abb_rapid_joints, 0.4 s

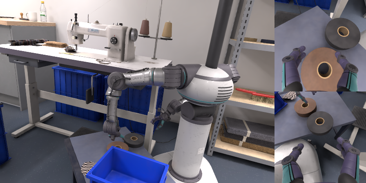R joints 45 20 79 101 -152 -34 110, 218 87 106, 12 68 -72, 98 -18 0, 67, tips 0 -40 96, 8 39 97, -8 39 97. L joints 78 43 -8 89 101 -59 -97, 224 320 65, 50 -44 -75, -66 -75 0, 59, tips 0 36 96, 8 -34 97, -8 -34 97. Torso joints 16. Camera -613 676 673, 83 -45 -34, -44 -89 9
T_ROB_R: MoveAbsJ [45.4,19.6,79.4,100.8,-151.7,-34.1,110.3], vmax, fine, tool0;
T_ROB_R: g_MoveTo 66.9;
T_ROB_R: Set_thumb [0.0,-39.7,96.0];
T_ROB_R: Set_index [7.6,38.5,96.7];
T_ROB_R: Set_middle [-7.6,38.5,96.7];
T_ROB_L: MoveAbsJ [78.4,43.4,-8.3,89.1,100.6,-58.6,-96.8], vmax, fine, tool0;
T_ROB_L: g_MoveTo 59.0;
T_ROB_L: Set_thumb [0.0,35.9,96.3];
T_ROB_L: Set_index [7.6,-34.3,97.3];
T_ROB_L: Set_middle [-7.6,-34.5,97.4];
Set_torso [15.7];

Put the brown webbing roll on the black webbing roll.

T_ROB_R: MoveAbsJ [45.5,19.6,79.4,100.8,-151.7,-34.1,110.3], vmax, fine, tool0;
T_ROB_R: g_MoveTo 66.7;
T_ROB_R: Set_index [7.6,38.3,96.2];
T_ROB_R: Set_middle [-7.6,38.3,96.2];
T_ROB_L: MoveAbsJ [72.9,46.1,-12.0,76.2,90.5,-64.7,-88.7], vmax, fine, tool0;
T_ROB_L: g_MoveTo 59.4;
T_ROB_L: Set_thumb [0.0,36.2,96.3];
T_ROB_L: Set_index [7.6,-34.0,97.2];
T_ROB_L: Set_middle [-7.6,-35.0,96.4];
